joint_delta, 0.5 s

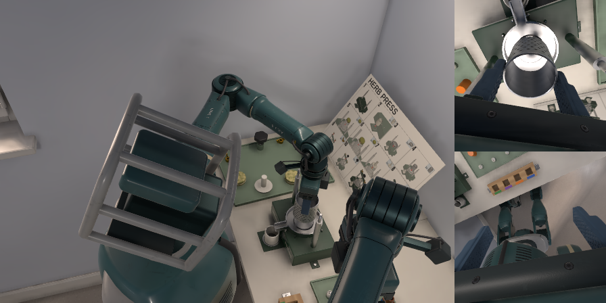R joints 157 31 -112 94 -34 104 -122, 327 -132 512, 0 0 -100, 0 -100 0, 110. L joints 90 71 -92 122 -91 88 31, 377 297 166, 1 0 -100, 33 95 0, 65. Torso joints 408. Base. Camera 121 -436 1151, 3 69 -73, 100 -6 -1

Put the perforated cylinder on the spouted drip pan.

R500500500501500500500500 L464496483494464463501489 B500500500
